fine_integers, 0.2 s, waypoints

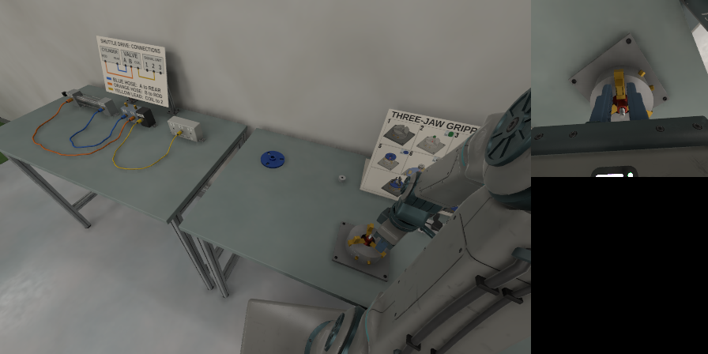R 328 -129 93, -1 0 -100, -67 74 1, 19. Base. Camera 4 158 674, 68 7 -73, 11 -99 0
32781,-12909,9299,11352,-29232,-61,1902,0,0,0

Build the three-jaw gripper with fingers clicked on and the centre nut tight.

34528,-11409,13694,11353,-29237,-51,1902,-12,0,3
